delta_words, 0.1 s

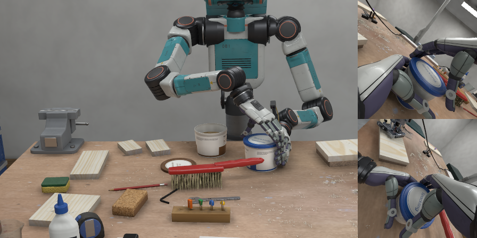R 238 608 1613, 0 100 0, 80 0 -60, 93, tips 15 -27 113, 21 114 113, 4 115 117, -13 116 113, -28 112 90. L 238 637 1610, -81 22 -54, -55 0 83, 93, tips 15 28 112, 21 -109 116, 4 -108 121, -13 -108 118, -28 -106 95. Camera 1592, -1 31 95, 100 5 0

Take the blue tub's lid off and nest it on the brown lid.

R right 1 near 2 tipaway 0t500508505i500497500m500499500r500498501l500497502 L right 1 down 1 near 2 tipaway 0t500489506i500506502m500501500r500503501l500505503
